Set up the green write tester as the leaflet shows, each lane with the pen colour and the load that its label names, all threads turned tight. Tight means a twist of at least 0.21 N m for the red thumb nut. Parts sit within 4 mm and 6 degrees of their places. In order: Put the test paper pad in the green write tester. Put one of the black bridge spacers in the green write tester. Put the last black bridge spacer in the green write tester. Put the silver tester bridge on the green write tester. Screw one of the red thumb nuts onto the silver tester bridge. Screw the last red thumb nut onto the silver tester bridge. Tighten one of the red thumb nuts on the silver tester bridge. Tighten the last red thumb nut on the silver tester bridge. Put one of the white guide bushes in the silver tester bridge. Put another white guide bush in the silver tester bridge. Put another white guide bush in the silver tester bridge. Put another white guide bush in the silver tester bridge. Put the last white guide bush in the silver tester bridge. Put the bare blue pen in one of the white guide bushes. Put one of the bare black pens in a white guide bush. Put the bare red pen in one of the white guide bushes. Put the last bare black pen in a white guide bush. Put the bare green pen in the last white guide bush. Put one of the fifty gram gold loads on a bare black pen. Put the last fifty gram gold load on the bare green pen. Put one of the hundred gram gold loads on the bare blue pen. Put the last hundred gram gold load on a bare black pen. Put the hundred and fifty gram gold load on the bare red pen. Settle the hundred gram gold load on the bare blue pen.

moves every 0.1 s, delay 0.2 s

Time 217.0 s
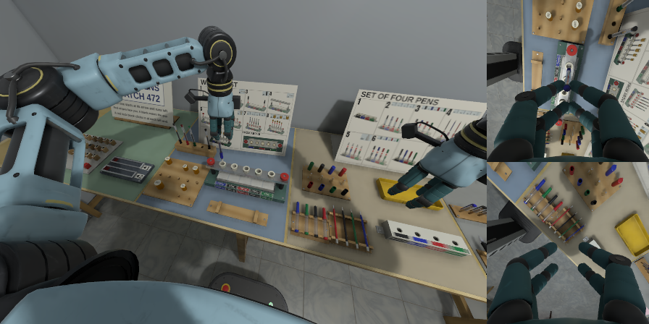C550 R589577294500600500582500558030t519477631i519523631m481524631r481477631e624529226 L485582345497600497508503600004t519509631i519489631m481496630r481507630e419536311 E515550

L499516498
L499515499
L499513499
L499513499
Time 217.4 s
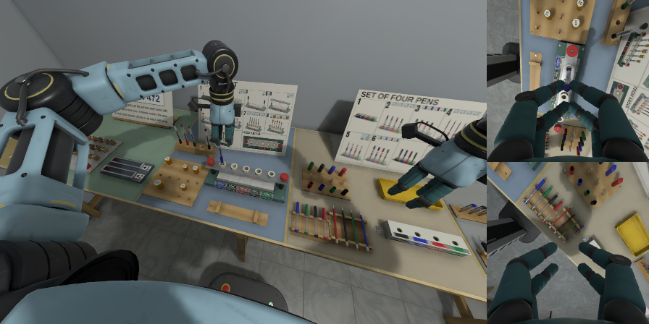C550 R589577294500600500582500558030t519477631i519523631m481524631r481477631e624529226 L485588345496600497508504600004t519509631i519489631m481496630r481507630e419539311 E515550

L499514499
L499516499
L499515500
L499514499
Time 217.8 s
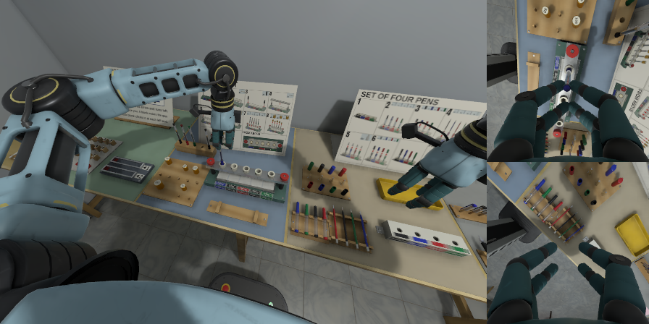C550 R589577294500600500582500558030t519477631i519523631m481524631r481477631e624529226 L485592345496600497508504600004t519509631i519489631m481496630r481507630e419540311 E515550

L500510499
L500507499
hold
L499502499
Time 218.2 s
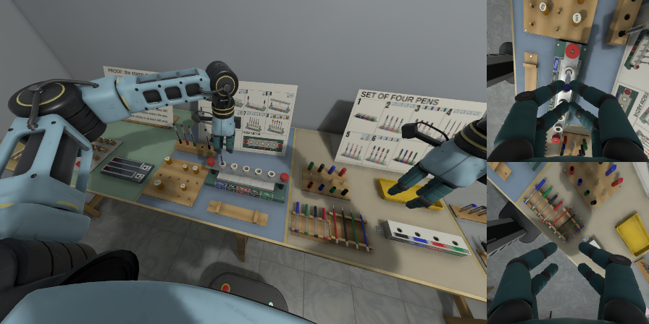C550 R589577294500600500582500558030t519477631i519523631m481524631r481477631e624529226 L485597345496600497508504600004t519509631i519489631m481496630r481507630e419542312 E515550

hold
hold
hold
Lt500496498i500507497m500506497r500494497
Lt500501500i500501500m500501500r500501500
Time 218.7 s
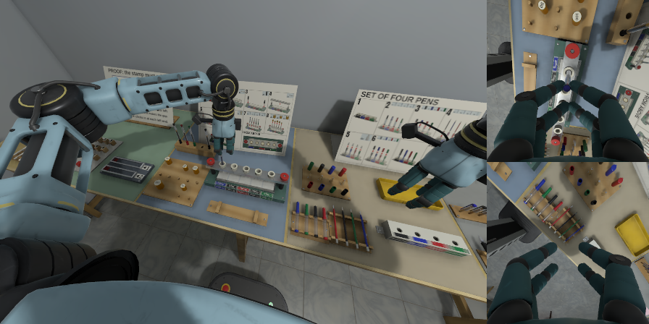C550 R589577294500600500582500558030t519477631i519523631m481524631r481477631e624529226 L485598345496600497508504600005t519510631i519488631m481495631r481508631e419543312 E515550

Lt500502500i500498500m500498500r500502500
Lt500504500i500496500m500496500r500504500
Lt500509500i500490500m500487500r500509500
Lt500509500m500487500r500509500
Lt500505500i500496500
Lr500504500
L499494499
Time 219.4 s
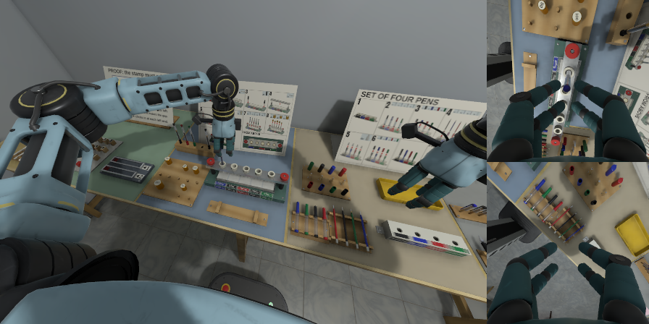C550 R589577294500600500582500558030t519477631i519523631m481524631r481477631e624529226 L485598345496600497508504600021t519518631i519481631m481486631r481515631e419543312 E515550

L499486499e501491499
L496474505500500498500
L490464516500501495500
L481465530500502491500
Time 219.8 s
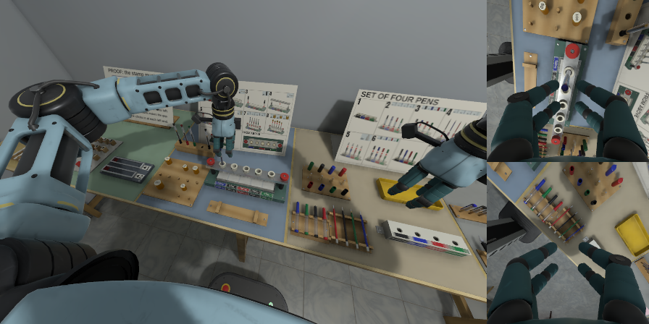C550 R589577294500600500582500558030t519477631i519523631m481524631r481477631e624529226 L485597345496600497508504600023t519520631i519480631m481481631r481519631e418542311 E515550

L473476544500503488500
L466490555500504486500
L463501560501504486500
L463511559501504486500
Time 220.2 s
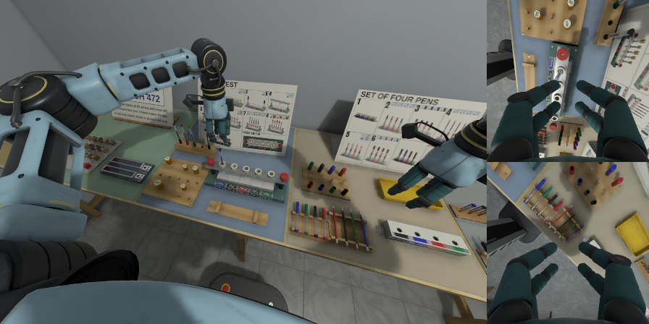C550 R589577294500600500582500558030t519477631i519523631m481524631r481477631e624529226 L480586353504600496510503599023t519520631i519480631m481481631r481519631e416539310 E515550

L466519555501503488500
L473526543501502490500
L483528526
L492524512502501497500
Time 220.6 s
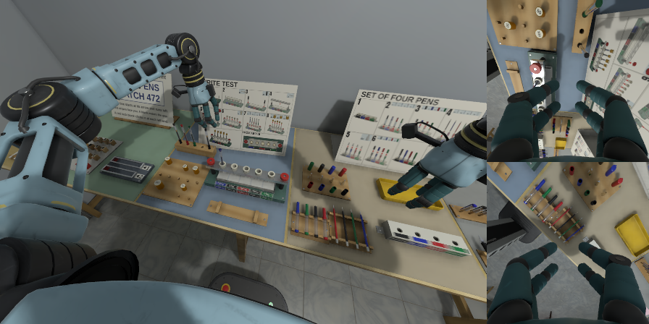C550 R589577294500600500582500558030t519477631i519523631m481524631r481477631e624529226 L469588373520598495515502599023t519520631i519480631m481481631r481519631e417543311 E515550

hold
hold
hold
hold
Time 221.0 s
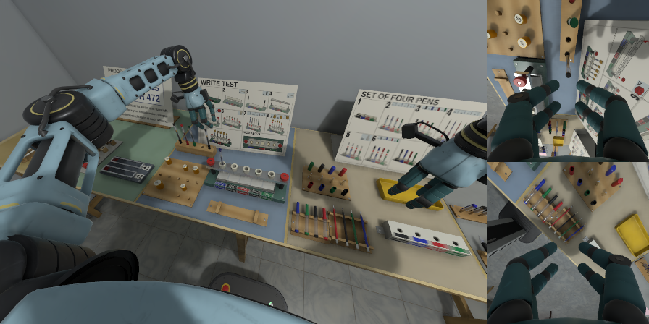C550 R589577294500600500582500558030t519477631i519523631m481524631r481477631e624529226 L465596379526596495516500599023t519520631i519480631m481481631r481519631e419547312 E515550

hold
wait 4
L501508499
L501516499
L501522499
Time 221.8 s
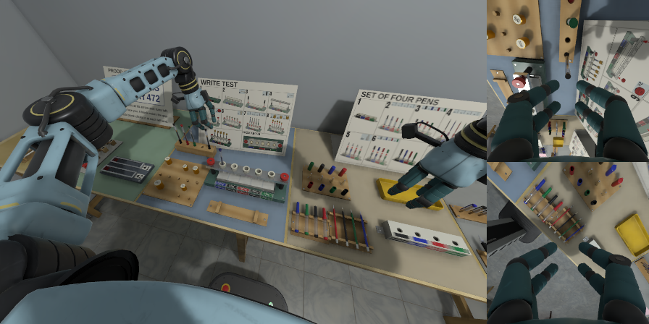C550 R589577294500600500582500558030t519477631i519523631m481524631r481477631e624529226 L465597380526597496516500599023t519520631i519480631m481481631r481519631e418547312 E515550

L500521499
L500514498
L499507498500499500500
hold
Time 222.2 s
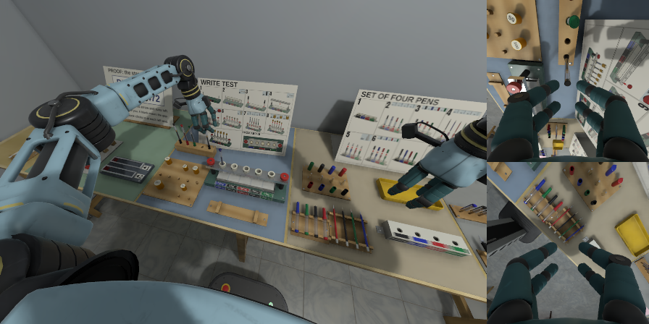C550 R589577294500600500582500558030t519477631i519523631m481524631r481477631e624529226 L465603380526597496516500599023t519520631i519480631m481481631r481519631e419550312 E515550

hold
hold
Lt500496500i500506499m500504500r500496500
Li500506499
Lt500496500i500505500m500504500r500496500
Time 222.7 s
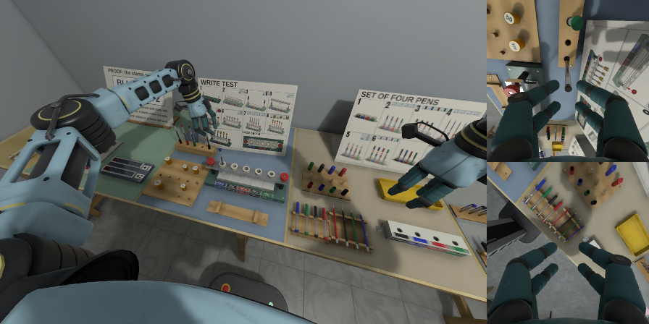C550 R589577294500600500582500558030t519477631i519523631m481524631r481477631e624529226 L465605379526597496516500599023t519520631i519480631m481481631r481519631e418551312 E515550

Lt500496500i500504500m500504500r500496500
Lt500496500i500504500m500504500r500496500
Lt500496500i500505500m500504500r500496500
Lt500496500i500504500m500504500r500496500
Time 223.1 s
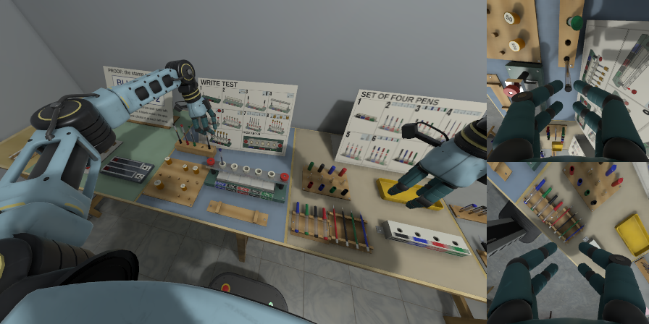C550 R589577294500600500582500558030t519477631i519523631m481524631r481477631e624529226 L465605379526597496516500599013t519515631i519486631m481485631r481515631e418551312 E515550

Lt500500501i500499500m500504500r500496500
Lt500501500i500499500m500504500r500496500
L500500499m500504500r500496500
Lm500504500r500496500
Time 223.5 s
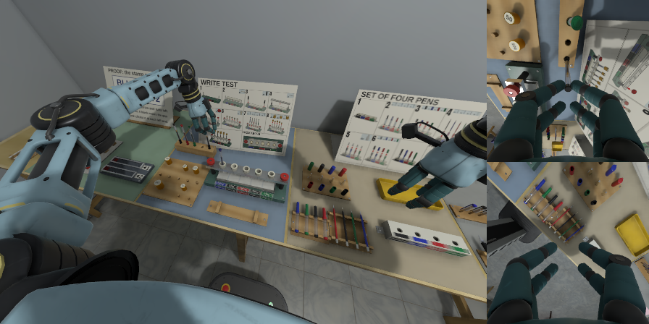C550 R589577294500600500582500558030t519477631i519523631m481524631r481477631e624529226 L465605379526597496516500599007t519512631i519488631m481490631r481510631e418551312 E515550

Lt500499500i500502500m500501500r500499500
Lt500495498i500507497m500505497r500495497
Lt500496500i500505500m500503500r500497500
Lt500499499i500502499m500502499r500498499
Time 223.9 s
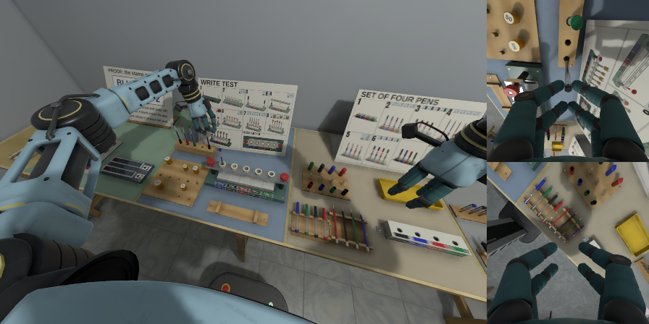C550 R589577294500600500582500558030t519477631i519523631m481524631r481477631e624529226 L465605380526597496516500599009t519513631i519488631m481493631r481507631e418551312 E515550

Lt500496498i500507497m500507497r500493497
Lt500493496i500512494m500512494r500488494
Lt500492497i500513494m500513494r500487494
L500494499
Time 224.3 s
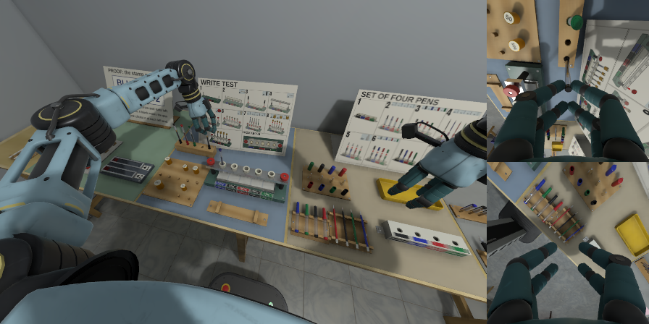C550 R589577294500600500582500558030t519477631i519523631m481524631r481477631e624529226 L465605380526597496516500599006t519512631i519489631m481494631r481507631e418551312 E515550

L500486499
L500476499
L500468499
L503463494
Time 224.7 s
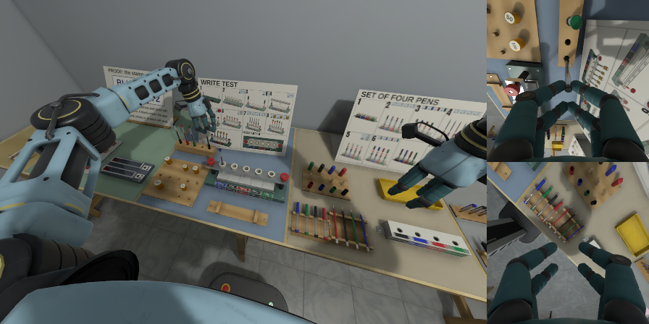C550 R589577294500600500582500558030t519477631i519523631m481524631r481477631e624529226 L465603380526597496516500599004t519511630i519490631m481494631r481506630e418550312 E515550

L509460486
L518461475500499500500
L528464464500498500500
L535469455499497500500e489486493
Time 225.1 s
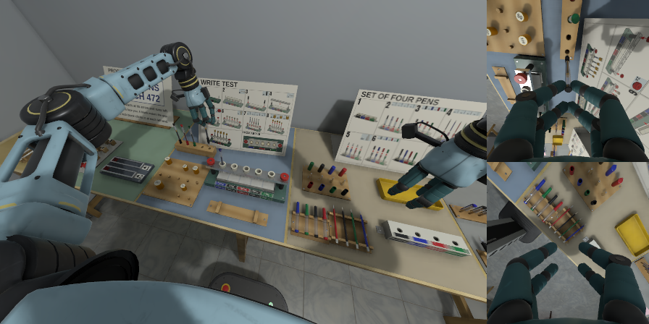C550 R589577294500600500582500558030t519477631i519523631m481524631r481477631e624529226 L466592378526597496515500599004t519511630i519490631m481494631r481506631e418546311 E515550

L539473449499497500500e492485494
L540476447499496500500e494488495
L541478446e499489497
L540482447499497499500
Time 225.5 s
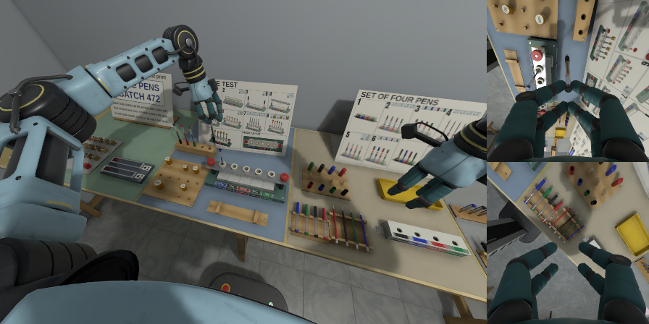C550 R589577294500600500582500558030t519477631i519523631m481524631r481477631e624529226 L477582366525597498512499599004t519511630i519490631m481494631r481506631e414541309 E515550

L539489448499497499500
L533499457
L522510471
L511514484
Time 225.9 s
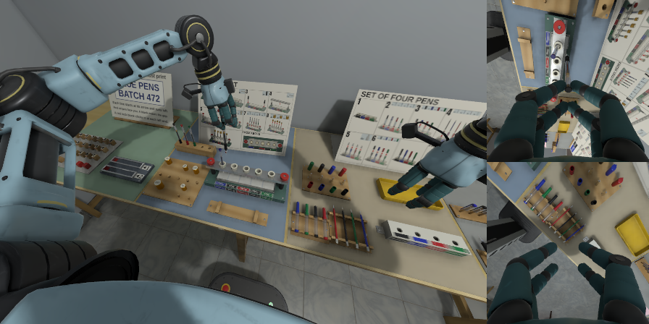C550 R589577294500600500582500557030t519477631i519523631m481524631r481477631e624529226 L490575349526597499508499600004t519511630i519490631m481494631r481506631e413538308 E515550

hold
L500505497
hold
hold
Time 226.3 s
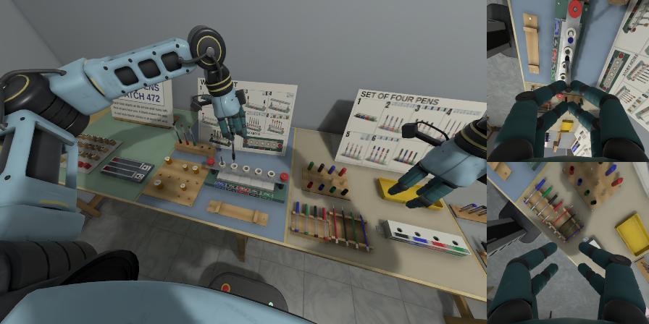C550 R589577295500600500582500558030t519477631i519523631m481524631r481477631e624529226 L496578342526597498507500600004t519511630i519490631m481494631r481506631e414538309 E515550

hold
L500502499501500500500
L499505499502500501500
L499511499
L499515499
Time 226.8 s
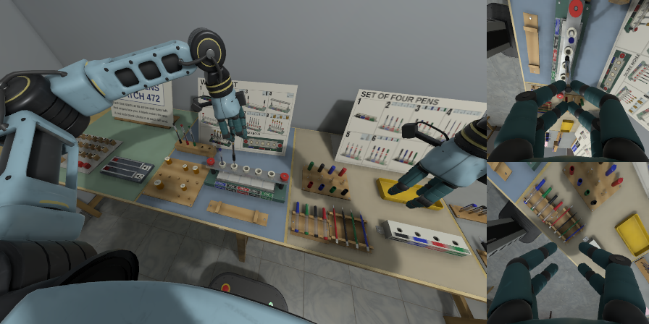C550 R589577294500600500582500558030t519477631i519523631m481524631r481477631e624529226 L496579342526597498508500600004t519511630i519490631m481494631r481506631e414539309 E515550

L499518499
L499518499
L499517499
L499515499
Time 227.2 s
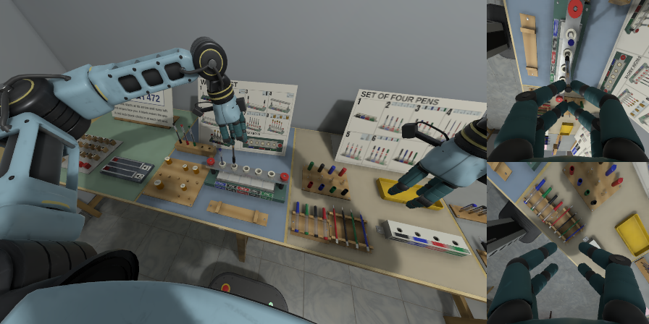C550 R589576294500600500582500558030t519477631i519523631m481524631r481477631e624529226 L496583342525597500508498600004t519511630i519490631m481494631r481506631e414540309 E515550

L499513499
L499512499
L499514499
L500516499
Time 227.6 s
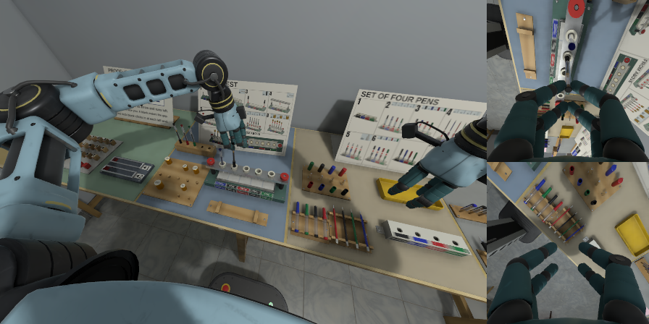C550 R589577294500600500582500558030t519477631i519523631m481524631r481477631e624529226 L496589342525597500508498600004t519511630i519490631m481494631r481506631e413542309 E515550

L500516500
L499514500
L499510499
L499507499
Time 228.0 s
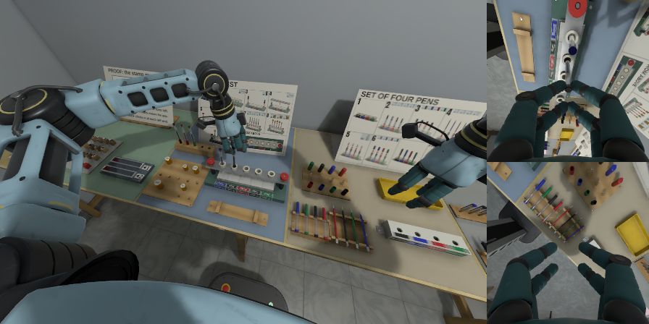C550 R589576294500600500582500558030t519477631i519523631m481524631r481477631e624529226 L496594342525597500508499600004t519511630i519490631m481494631r481506631e413544309 E515550

hold
hold
hold
hold
